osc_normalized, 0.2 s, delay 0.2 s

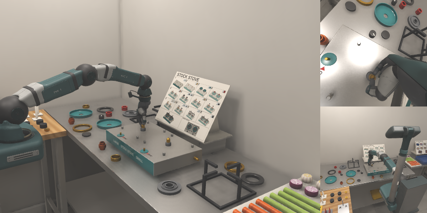R 702 66 98, -21 -57 -80, 27 75 -60, 7, tips 17 31 106, 18 62 107, 7 44 70. Base. Camera -193 -1277 695, 57 77 -29, 80 -60 1

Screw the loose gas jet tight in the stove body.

[-0.006, -0.001, 0.001, 0.000, 0.000, -0.188, 0.90, 0.000, 0.000, 0.000, -0.004, 0.006, 0.007, 0.000, 0.000, 0.000, 0.000, 0.000, 0.000]
